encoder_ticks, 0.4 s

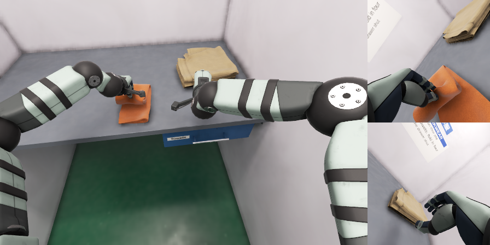R joints 115 4 59 86 48 49 -14, 671 6 968, 63 1 -77, 77 2 63, 33, tips 13 16 105, 17 62 105, 3 62 105, -10 63 103. L joints 96 45 88 83 55 32 -52, 670 273 908, 24 4 -97, -96 -17 -24, 3, tips 11 -28 105, 18 -44 106, 3 -43 107, -11 -40 103. Torso joints 644. Base. Head 6 49. Camera 136 10 1374, 65 6 -75, 10 -100 0
3353,2098,2721,3027,2589,2605,1886,33,13,16,105,17,62,105,3,62,105,-10,63,103,3145,2557,3052,2994,2676,2416,1457,3,11,-28,105,18,-44,106,3,-43,107,-11,-40,103,644,0,0,2048,2112,2601

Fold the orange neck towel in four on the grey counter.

3354,2099,2722,3029,2591,2606,1888,33,13,17,105,17,62,105,4,62,106,-10,63,103,3146,2559,3053,2998,2678,2417,1459,0,19,-72,78,15,-18,91,6,-26,97,-10,-38,102,644,0,0,2048,2111,2602
